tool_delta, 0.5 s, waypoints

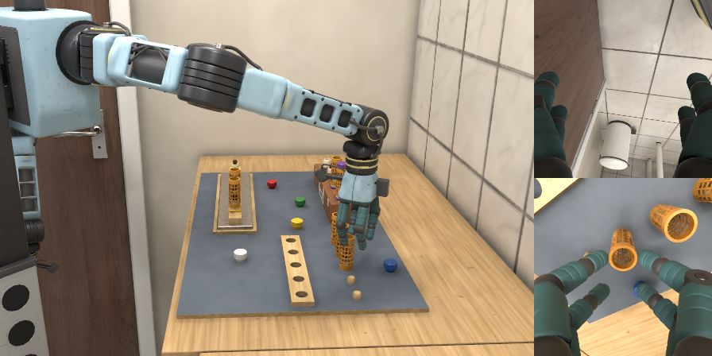R 174 480 1008, 0 100 0, 46 0 89, 26, tips 19 -21 131, 19 22 131, -19 22 131, -19 -22 131. L -712 877 1454, -29 95 11, 7 14 -99, 112, tips 19 66 131, 19 -66 131, -19 -66 131, -19 66 131. Base. Camera 1463, 0 34 94, 100 0 0

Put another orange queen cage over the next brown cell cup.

R500500504501499500480t500510497i500485495m500486496r500514496 L500500500500501499500 B500500500
